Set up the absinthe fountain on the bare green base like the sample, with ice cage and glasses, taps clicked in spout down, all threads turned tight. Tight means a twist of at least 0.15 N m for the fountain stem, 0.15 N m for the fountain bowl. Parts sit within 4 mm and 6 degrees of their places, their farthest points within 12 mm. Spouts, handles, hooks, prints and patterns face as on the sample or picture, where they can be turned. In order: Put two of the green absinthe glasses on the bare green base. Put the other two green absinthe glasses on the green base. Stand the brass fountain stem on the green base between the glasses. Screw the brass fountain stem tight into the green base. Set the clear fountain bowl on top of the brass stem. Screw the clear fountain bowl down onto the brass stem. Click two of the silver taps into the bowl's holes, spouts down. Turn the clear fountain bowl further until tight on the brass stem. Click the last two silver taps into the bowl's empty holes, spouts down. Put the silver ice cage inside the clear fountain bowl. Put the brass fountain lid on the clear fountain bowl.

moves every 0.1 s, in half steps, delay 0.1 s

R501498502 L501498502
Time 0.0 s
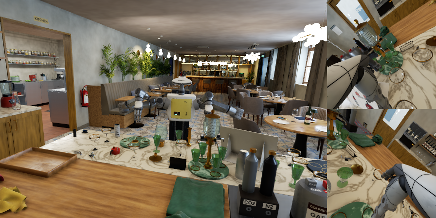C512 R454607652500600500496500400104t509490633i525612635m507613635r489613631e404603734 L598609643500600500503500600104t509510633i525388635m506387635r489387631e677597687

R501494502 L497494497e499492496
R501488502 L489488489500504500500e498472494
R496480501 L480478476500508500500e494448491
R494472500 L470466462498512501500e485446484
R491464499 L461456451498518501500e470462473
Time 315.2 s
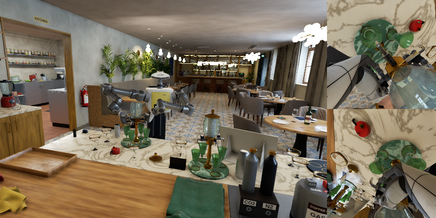C512 R436617667593500464503600508025t515529634i529569636m505571635r489547560e353557758 L450617695407502537500400505025t515474635i523432635m499433635r489453560e572600729

Rt506548477 L501496491t507450476i499523491m507521489
Rt506548477 Lt507450476m504522489
Rt506548476 Lt507450476
Rt506548476 Lt507450476i497522491
Rt506548476 Lt507450476
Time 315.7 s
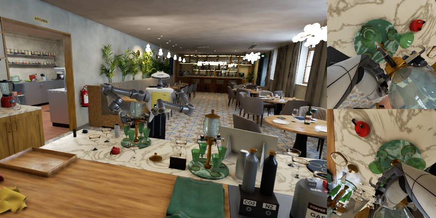C512 R436617667593500464503600507025t515529634i529569636m504571636r489547560e353556759 L450618694407502537499400505025t515474635i526432635m510433635r489453560e571600728

Rt506548476 Lt507450476
R511498517t505542481i493476490m501478490 Lt506455481i497519493m496520491
R509498512t504535487i493480493m502482493 L501494497t504462486i497515495m497516493
R507498506t503531489i494482494m502484494 L503494503t504467489i498513496m498514494
R503498503t503528491i495483495m501486495 L505496507t503471491i499512497m500513495
R502498499t503525492i497484495m500487495 L506496509t503473492i499511497m499512495
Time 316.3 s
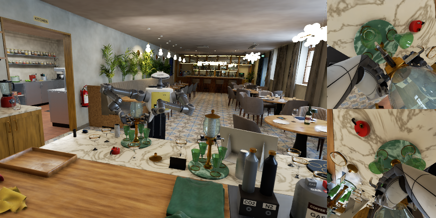C512 R436617667594500465503600508026t515528634i527569636m507571636r489547560e353557758 L450617694407503536499400505026t515473635i525431635m507432635r489453560e572600728

Rt502524493i497486496m499488496 Lt502475493
Rt502523494m499489496 Lt502477494
Rt502522494i497487496 Lt502478494i499511496m499512495
Rt502522494i498488496m500490496 Lt502479494
Rt502522494 L501496504t502479494i499510497m499511496
Rt502522494 Lt502479494
Rt502522494 Lt502479494
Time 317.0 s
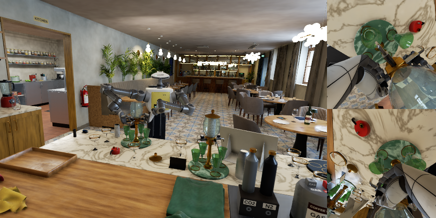C512 R436617667594500466503600509026t515527634i527569636m506571636r489547560e354557758 L450617694407503536499400505027t515473634i526430635m508431636r489453560e572600729

Rt502522494 Lt502479494
Rt502522494 L501498504t501479494
Rt502522494i498489497 Lt501479495
Rt502522494 Lt501479494
Rt502522494 Lt501479494
Rt502522494 Lt501479494
Rt502522494 Lt501479494
Rt502522494 Lt501479494
Rt502522494 Lt501479494
Rt502519495i498490497m500491497 Lt501482495i499509497m499510496
Rt501508499i499496499m500496499 Lt500492499i500504499m499504499
Rt500499500i500501500m500501500 Lt500501500i500499500m500499500
hold
Ri500501500m500501500 Li500499500
Rt500499500i500501500 Lt500501500i500499500m500499500
Rt500498500i500502500m500502500 Lt500502500i500498500m500498500
Rt499495499i500507499m500506499r500499502 Lt499505500i500494500m500493500r500501502
Rt499494499i499510499m500509499r500497506 Lt499505499i500493500m500491499r500501505
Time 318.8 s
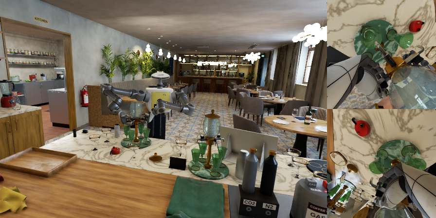C512 R436617666594500466503600508032t514524635i527572636m506574636r489547560e354557757 L450617694407502536500400505033t514477635i526427635m508428636r489453560e572600729

Rt500497499i499507499m500505499r500497507 Lt500502499m499493499r500501506
Rm500502500r500498507 Lt500499500r500501506
Rt500502500i499500500r500499505 Lr500501505
Rr500500504 Lt500499500r500502504
R503498501 L506498509r500501503
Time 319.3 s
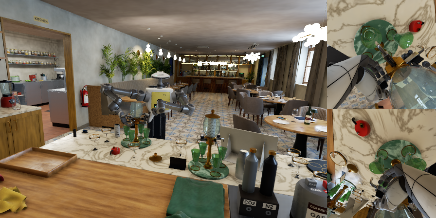C512 R436617666594500466503600509043t514521634i526580635m506580635r489543570e354557757 L450617694407502536500400505042t514479634i526421635m507420635r489455569e572600729

R500498500i500499500 L508498516r500501502
R499496498 L508498514
L504498509
R502498499
hold
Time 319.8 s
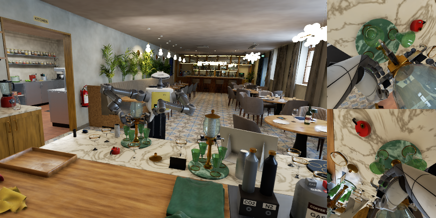C512 R436617666594500466503600509042t514522634i526580635m506580635r489544571e354558757 L452617697407502536500400505042t514479634i526421635m507420635r489457571e574601729

R501498502
hold
L503496503
R490496506 L513496501
R473496508 L526498496
R459494510491492504500 L545498493497502499500
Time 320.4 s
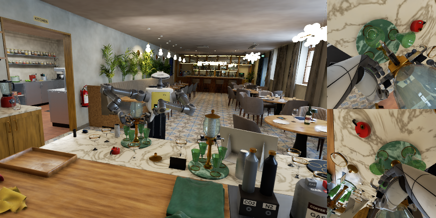C512 R434617666594500466503600509042t514522634i526580635m506580635r489544571e354557757 L453617696407502536500400505042t514479634i526421635m507420635r489457571e574601729

R452490508480478510500 L560496489494504496500
R460482503470466516500 L571498483489508494500
R475476497462458519500 L578504480483514489500
R484474493459454521500 L582506479475518486500
R490474491459454521500 L580504479471522481500
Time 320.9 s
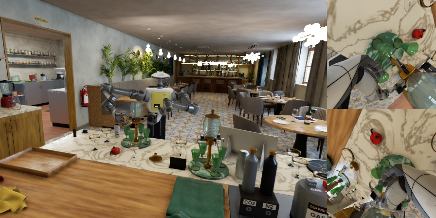C512 R424614667599505488493599487042t514522634i526580635m506580635r489544571e353557759 L469618692409510541495401514042t514479634i526421635m507420635r489457571e584598731

R494474491458454519500 L578504480469524480500
R495472493458454519500 L578506480466524479500
R498472494459454521500 L578504480465526477500
R500474494457454521500 L576502481463528478500
R498476494456454519500 L574504482463528476500
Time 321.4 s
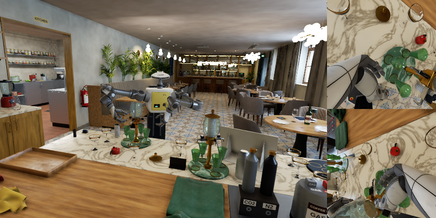C512 R421608666591530528491581442042t514522634i526580635m506580635r489544571e355559754 L493621685427543552484414548042t514479634i526421635m507420635r489457571e592590733

R498476494458454519500 L573506484463528476500
R496476495459456521500e511500479 L571504485461528477500
R496480495459456521500e511500479 L571504485461528477500
R494482496459454521500e510502481 L573504484463528476500
R492488497459454521500e508502486 L572506487463528478500
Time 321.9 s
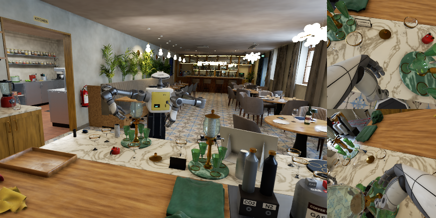C512 R419604664565561545510552415042t514522634i526580635m506580635r489544571e357559750 L514625680454575547485442580042t514479634i526421635m507420635r489457571e601583736

R492492497459454521500 L572506487463526478500e539486523
R492498497459454521500 L575508488463526478500
R493502498458454519500 L576508485463526478500
R494508500458454519500 L578510486466526479500
R494512500457454521500 L578510486469524480500
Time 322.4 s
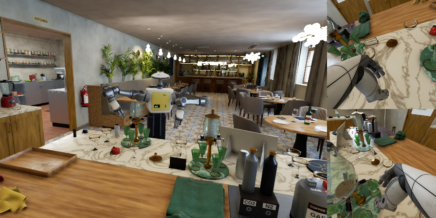C512 R415605662532587536542521412042t514522634i526580635m506580635r489544571e358559749 L536628674482595525499475597042t514479634i526421635m507420635r489457571e613581744

R494512500457454521500 L578510486469522482500
R493514503460456520500 L574510486475518486500
R493518503462458519500 L567510489480514488500
R494520502469466514500 L553508492486510491500e523504525
R494514502478474511500 L538506494490506495500e515500518
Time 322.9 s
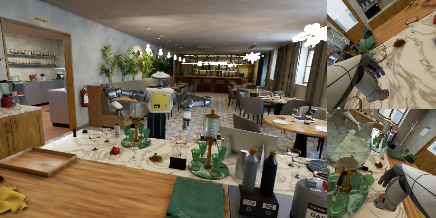C512 R411610661504600508573502432042t514522634i526580635m506580635r489544571e355559753 L556631669499600503515497599042t514479634i526421635m507420635r489457571e624583754

R496508501488486507500 L523502498495502498500
hold
hold
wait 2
Rt500498501i500504501m500497499
Rt498489502i497513502m499483490
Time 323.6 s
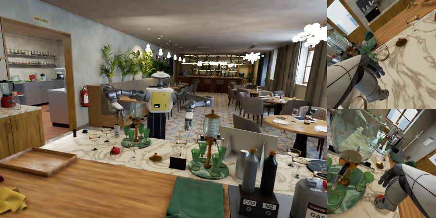C512 R410612660500600500579501439042t514522634i526580635m506580635r489544571e355559754 L560632668500600500516500599042t514479634i526421635m507420635r489457571e627583757

Rt496478501i495524501m499471471
Rt496473499i493526499m500473458
Rt497478498i494520497m501484461
Ri498510498m501495474
Ri497503499m501497490
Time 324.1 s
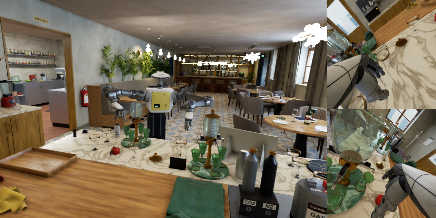C512 R410612660500600500579501439070t509493634i518611635m506548589r489544571e355559754 L560632668500600500516500599042t514479634i526421635m507420635r489457571e627583757

Rm500499494
Rm500500497
hold
B506503500
B517508500
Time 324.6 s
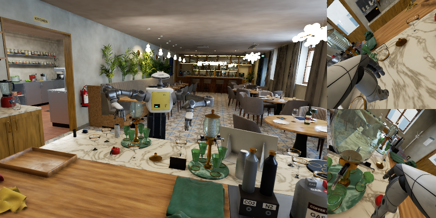C512 R410612660500600500579500439073t509490633i516612634m506547580r489544571e355559754 L560631668500600500516500599042t514479634i526421635m507420635r489457571e627583757

L506502498 B528514500
B537518501
B540519501
R501496504 B536518501
B527514500
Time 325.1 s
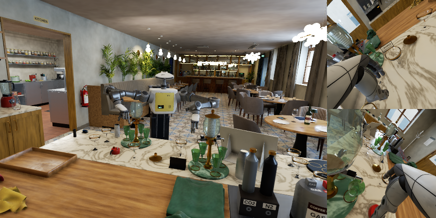C512 R424612644499600501579501439073t509490633i516612634m506547580r489544571e366559740 L573633652500600501516499599042t514479634i526421635m507420635r489457571e638583744

B514507500
B504501496
B499499485
B499500470
B500500456
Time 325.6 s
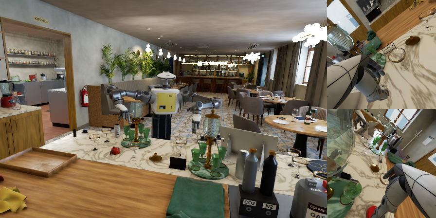C512 R421611644499600500577501436073t509490633i516612634m506547580r489544571e369558738 L571631647500600500519500598042t514479634i526421635m507420635r489457571e642583735

B501500444
B500500436
B500500431
B500500429
B500500430
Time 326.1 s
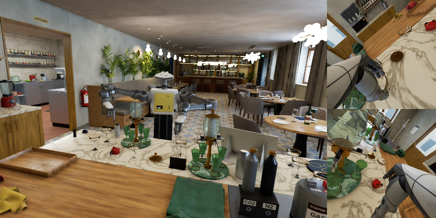C512 R390612664500600501563501422073t509490633i516612634m506547580r489544571e357558768 L537632637500600500539500592042t514479634i526421635m507420635r489457571e623583708

B500500436
B500500444
B500500455
B500500469
B500500484
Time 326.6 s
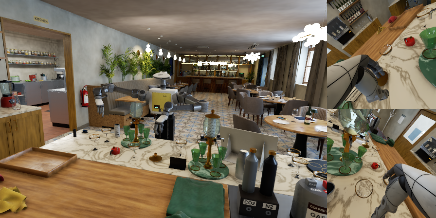C512 R358612696500600500542500409073t509490633i516612634m506547580r489544571e352559804 L495632635501600500559500580042t514479634i526421635m507420635r489457571e597583685

hold
hold
hold
hold
R503498503t500501500 L503498501
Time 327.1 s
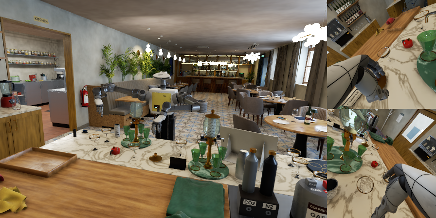C512 R357612699500600500541501409073t509490633i516612634m506547580r489544571e352559808 L492632635500600500561500579042t514479634i526421635m507420635r489457571e593583683

R516504509500498500500t501506501i500496501 L503504490
R532510515500496500500t501510501i500493501 L503512475
R550520523500490500500t502512501i500490501 L503520454
R568528531500484500500t502511500i500490500 L502526439500502500500
R579534538500480500500t502510500i500490500 L503532426
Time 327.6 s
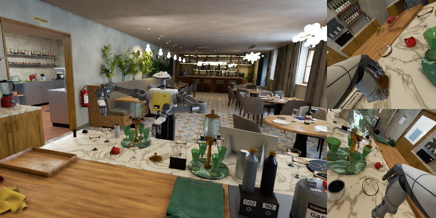C512 R365616702500600500546501411057t511501634i516603636m506547580r489544571e352558810 L492635627501600500561499579042t514479634i526421635m507420635r489457571e591584682

R584536540499476498500t501510500i500490500 L503536419498502501500
R587540541499474498500t502510500i500490500 L504538417
R587540541500476500500t502510500i500489500 L504540417498502501500
R577544537500480500500t501509500i500489500 L502544428496504501500e450518492
R564548531501484497500t501509500i500489500 L501544444
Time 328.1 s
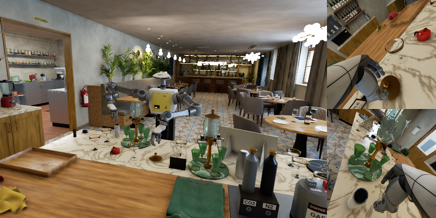C512 R387627713499600500564501423034t513516634i516586636m506547580r489544571e352557814 L492646605501600501563499578042t514479634i526421635m507420635r489457571e580589679

R542544520t501508500i500489500 L502538467
R521534509499496498500t501507500i500488500 L502532488
R509518505t501508500i500494500 L504518499
Rt500501500 L503504501
Rt500504499i501493498m500500499r500500499
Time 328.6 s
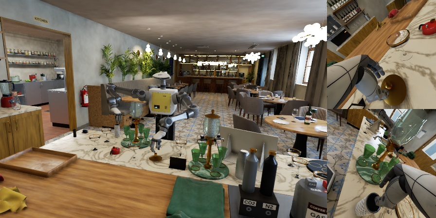C512 R394636716500600500569500427015t515528634i516572636m507547580r489544571e352560814 L492655599500600500564500577042t514479634i526421635m507420635r489457571e573594679

Rt500500499i500497500m500500501r500499500
Rt501504500
Rt500504499i500497499m500500499r500500499
Rt500499501i500501500m500501500r500501500
Rt500501501
